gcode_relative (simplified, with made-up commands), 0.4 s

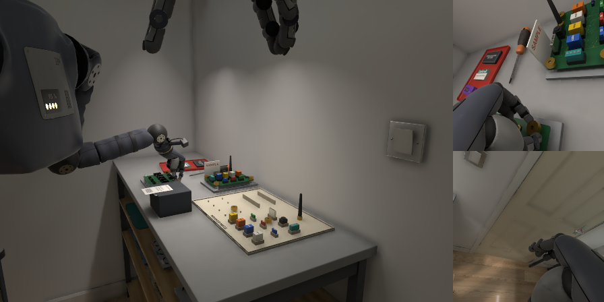R 400 -270 453, 0 0 -100, 100 0 0, 96, tips 15 -12 123, 21 106 124, 4 106 125, -13 107 122, -28 104 102. L 269 615 43, -2 0 -100, -45 -89 0, 7, tips 16 -31 124, 15 -62 125, 7 -44 66, -9 -40 58, -21 -40 53. Base. Camera 390 -574 414, 6 97 -21, 100 -6 0

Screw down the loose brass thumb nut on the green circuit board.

T2 G91 G1 X0.5 Y-1.1 Z0.0 A-0.1 B0.0 C-43.2 S0.0
T2 M100 (middle) 0.1 -1.0 -2.1
T2 M100 (ring) -0.4 -0.8 -1.1
T2 M100 (little) -0.2 -0.5 -1.2
